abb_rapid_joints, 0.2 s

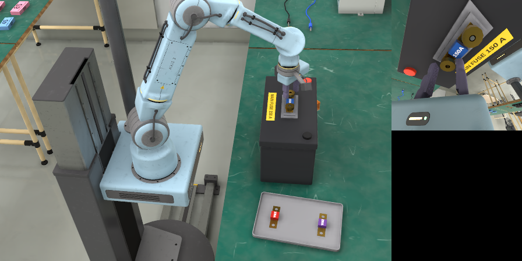R joints -26 19 -4 108 -16 62 -136, 478 172 230, 0 -1 -100, -64 -77 1, 37. Torso joints 504. Base. Camera 491 -1080 1222, -19 72 -67, 98 17 -9
MoveAbsJ [-25.5,19.3,-3.8,107.7,-15.8,62.4,-136.0], vmax, fine, tool0;
g_MoveTo 36.5;
Set_torso [503.6];
Set_base [0.0,0.0,0.0];

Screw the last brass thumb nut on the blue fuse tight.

MoveAbsJ [-21.7,19.9,0.8,106.6,-17.8,62.7,-153.9], vmax, fine, tool0;
g_MoveTo 0.0;
Set_base [0.0,0.1,0.0];
